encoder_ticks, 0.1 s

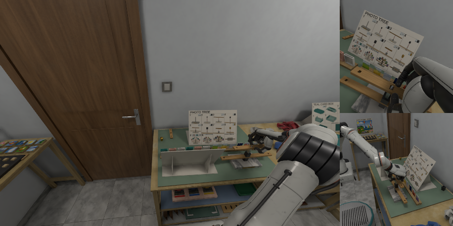R joints 61 37 77 22 78 -98, 505 -468 161, 1 26 -96, 100 2 2, 10, tips 25 44 155, 25 85 157, 9 65 89, -14 61 79, -31 59 72. Torso joints 527. Base. Camera 30 146 775, 84 -8 -53, -9 -100 0
2743,2472,2919,2303,2941,931,10,25,44,155,25,85,157,9,65,89,-14,61,79,-31,59,72,527,0,0,2048

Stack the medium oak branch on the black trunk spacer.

2742,2471,2919,2304,2939,932,0,27,60,148,28,70,149,9,65,89,-14,61,79,-30,59,72,526,0,0,2048
